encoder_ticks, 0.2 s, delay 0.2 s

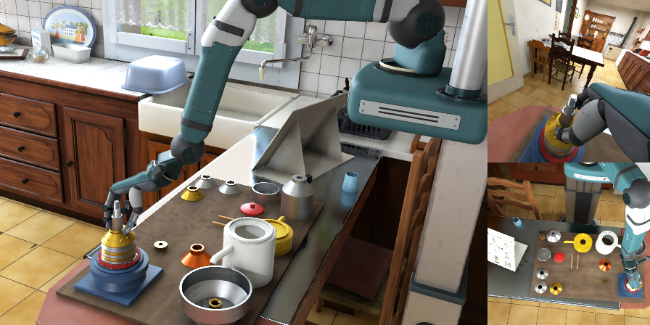R joints -31 77 87 -29 41, 579 350 155, 0 47 -88, 100 -2 0, 18, tips 15 24 124, 15 69 125, 6 45 64. Torso joints 980. Camera -49 1162 750, 35 -85 -39, -91 -40 6
1696,2924,3042,1715,2519,18,15,24,124,15,69,125,6,45,64,980

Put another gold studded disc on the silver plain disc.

1697,2935,3032,1712,2519,3,16,32,122,16,60,123,6,45,64,980
